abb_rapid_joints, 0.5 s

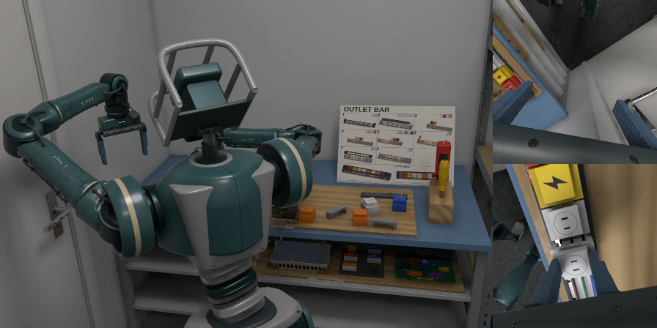R joints 82 48 -81 105 -94 95 9, 453 -211 85, 0 0 -100, 73 -68 0, 37. L joints 128 30 -97 96 -56 98 -113, 404 103 315, 0 0 -100, 0 100 0, 110. Torso joints 385. Base. Camera -1005 458 836, 82 -44 -38, -49 -87 -6
T_ROB_R: MoveAbsJ [81.7,48.2,-80.5,104.7,-94.4,94.7,9.1], vmax, fine, tool0;
T_ROB_R: g_MoveTo 36.7;
T_ROB_L: MoveAbsJ [127.9,30.2,-97.4,96.4,-56.2,98.3,-113.5], vmax, fine, tool0;
T_ROB_L: g_MoveTo 110.0;
Set_torso [384.8];
Set_base [0.0,0.0,0.0];

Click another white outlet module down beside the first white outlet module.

T_ROB_R: MoveAbsJ [80.5,47.5,-81.2,104.0,-95.7,93.4,8.6], vmax, fine, tool0;
T_ROB_R: g_MoveTo 0.0;
Set_base [0.2,0.1,0.0];
